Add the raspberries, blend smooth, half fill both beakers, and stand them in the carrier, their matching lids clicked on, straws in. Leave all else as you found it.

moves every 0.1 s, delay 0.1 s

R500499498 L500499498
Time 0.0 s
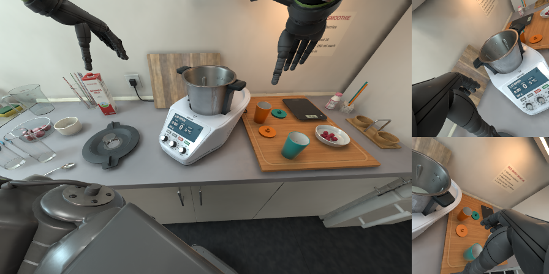C545 R542529333500600500550500587081t513490603i518589604m503590605r489590602l476588586e565487244 L436529350500600500450500413080t513510603i518411604m503410605r489410602l476412586e395509266 E530545

R500498498 L500497498
R500494498e499495501 L500493498e500495501
R501488498e500488501 L501488498e500488501
R501481498e500481501 L501481498e500481500
R501475498e500477501 L501475498e500476501
R500469498e499475501 L500469498e501473502
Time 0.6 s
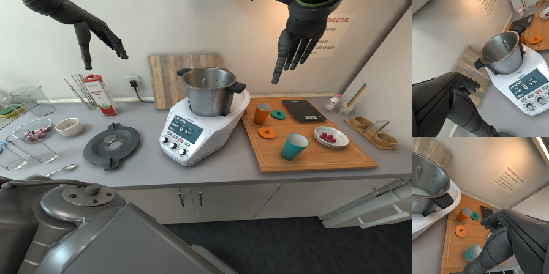C545 R542529333500600500550500587081t513490603i518589604m503590605r489590602l476588586e565487244 L436528350500600500450500413080t513510603i518411604m503410605r489410602l476412586e395508266 E530545

R500467498e499474501 L500467498e501472502
R500469498e499474501 L500469498e501473501
R501472498e499474501 L501471498e500474501
R501474498e499474501 L501474499e500474501
R501474498e499474501 L501474499e500474501
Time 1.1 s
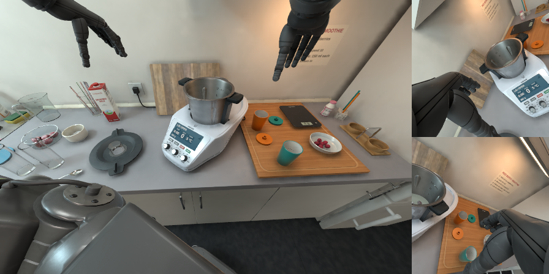C545 R542528333500600500550500587081t513490603i518589604m503590605r489590602l476588586e565487244 L436527350500600500450500413080t513510603i518411604m503410605r489410602l476412586e395508267 E530545

R500473498e499474501 L501473498e500474501
R500474498e499474501 L500473498e499474500
R500473498e499474501 L500473498e499474500
R501473498e500474501 L500473498e500474501
R501473498e500474501 L501473498e500474501
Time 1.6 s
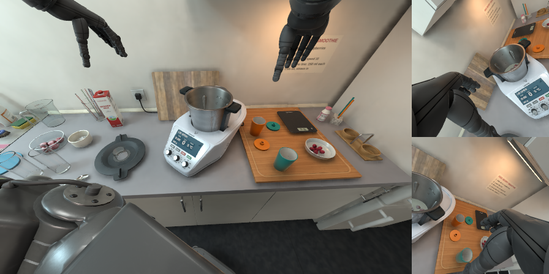C545 R542528333500600500550500587081t513490603i518589604m503590605r489590602l476588586e565487244 L436527350500600500450500413080t513510603i518411604m503410605r489410602l476412586e395508267 E530545

R501473498e500474501 L501473498e500474501
R501474498e499474501 L501473498e500474500
R500474498e499474501 L501473498e500474500
R500474498e499474501 L500474498e500474500
R500473498e499474501 L500473498e500474501
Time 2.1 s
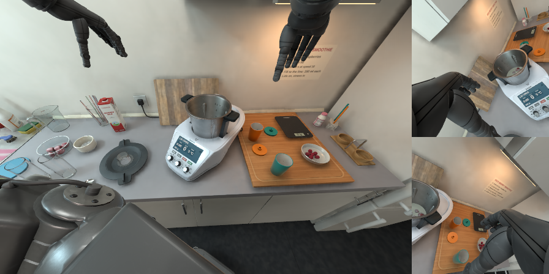C545 R542528333500600500550500587081t513490603i518589604m503590605r489590602l476588586e565487244 L436527350500600500450500413080t513510603i518411604m503410605r489410602l476412586e395508267 E530545

R501473498e500474501 L500473498e499475501
R501476498e500474501 L501475498e499475500
R501481498e500475501 L501481498e498477499
R501488498e500483501 L501488498e499484499
hold
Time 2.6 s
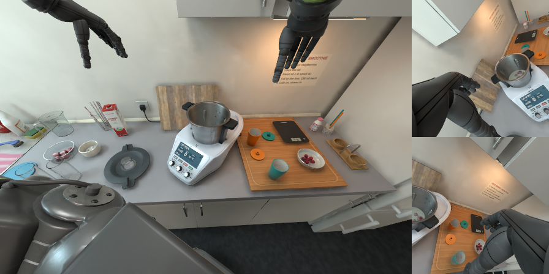C545 R542529333500600500550500587081t513490603i518589604m503590605r489590602l476588586e565487244 L436528350500600500450500413080t513510603i518411604m503410605r489410602l476412586e395508266 E530545

L500497498
hold
hold
hold
B500500502
B502498511
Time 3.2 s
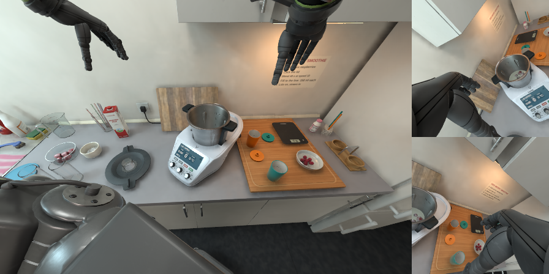C545 R542530333500600500550500587081t513490603i518589604m503590605r489590602l476588586e565487244 L436529350500600500450500413080t513510603i518411604m503410605r489410602l476412586e395508266 E530545

R500499498 B504495524
B507492537
B509490549
B510489559
R501499498 B512488567
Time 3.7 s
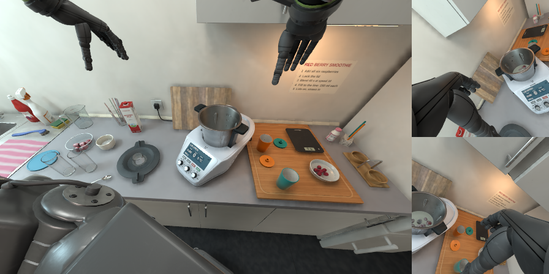C545 R542530333500600500550500587081t513490603i518589604m503590605r489590602l476588586e565487242 L437529350500600500450500413080t513510603i518411604m503410605r489410602l476412586e396508268 E530545

B513487572
B514486576
B513485576
B513486574
B513487570
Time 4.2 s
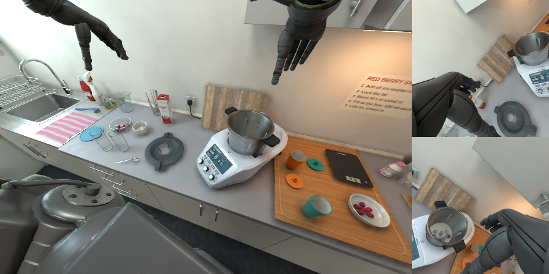C545 R542530333500600500550500587081t513490603i518589604m503590605r489590602l476588586e565487242 L436529350500600500450500413080t513510603i518411604m503410605r489410602l476412586e396508269 E530545

B512488564
B509489555
B507492543
B506494531
B503496518
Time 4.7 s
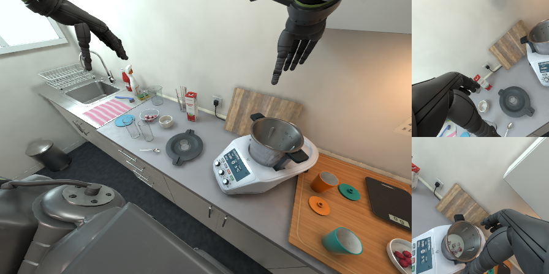C545 R542529333500600500550500587081t513490603i518589604m503590605r489590602l476588586e564487243 L436528350500600500450500413080t513510603i518411604m503410605r489410602l476412586e395509267 E530545

hold
hold
hold
hold
hold
